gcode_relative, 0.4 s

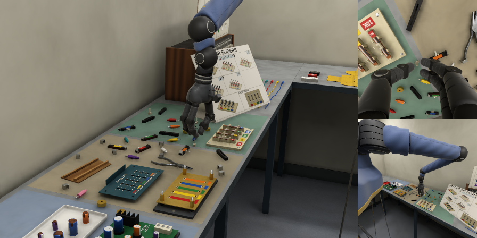R 554 -478 913, 8 -2 -100, 87 48 6, 13, tips 0 -19 176, 15 17 178, -15 17 178. Base. Camera 902 998 1465, -18 -93 -32, -98 18 2

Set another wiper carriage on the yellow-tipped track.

G91 G1 X1.2 Y-0.3 Z-8.6 A0.0 B0.0 C0.0 S13.2
